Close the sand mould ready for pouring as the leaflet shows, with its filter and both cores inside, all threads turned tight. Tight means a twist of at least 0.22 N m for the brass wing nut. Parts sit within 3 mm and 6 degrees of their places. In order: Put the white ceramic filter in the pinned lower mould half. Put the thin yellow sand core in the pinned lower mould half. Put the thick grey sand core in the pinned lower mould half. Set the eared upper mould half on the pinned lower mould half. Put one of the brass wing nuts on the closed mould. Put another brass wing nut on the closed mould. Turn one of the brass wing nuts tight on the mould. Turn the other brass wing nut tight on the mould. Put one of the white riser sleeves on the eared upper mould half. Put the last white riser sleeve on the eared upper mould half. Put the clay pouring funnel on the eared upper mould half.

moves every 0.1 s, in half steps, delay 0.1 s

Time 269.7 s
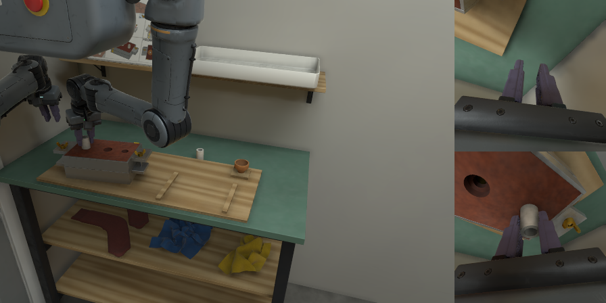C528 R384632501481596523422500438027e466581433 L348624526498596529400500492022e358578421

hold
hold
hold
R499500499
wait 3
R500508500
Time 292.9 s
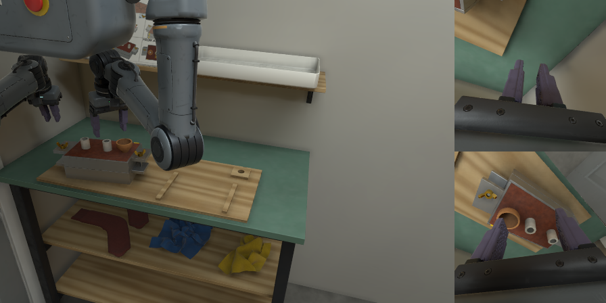C528 R414611480490599512422500437072e475582408 L348624526498596529400500492022e358578421

done
